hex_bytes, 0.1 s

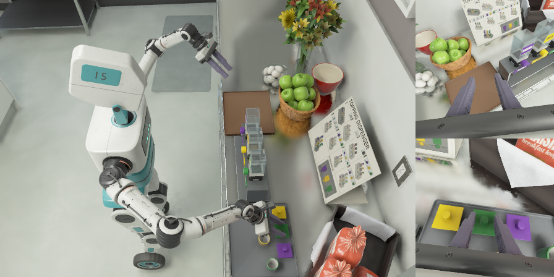R 260 1332 536, 65 76 0, 1 0 -100, 41. L 53 1042 1203, 67 69 -27, -37 0 -93, 45. Base. Camera 2283, -3 79 61, 100 4 0

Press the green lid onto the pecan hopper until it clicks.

7FB7FF80A800800800AD7800800800800800800A6F800800800
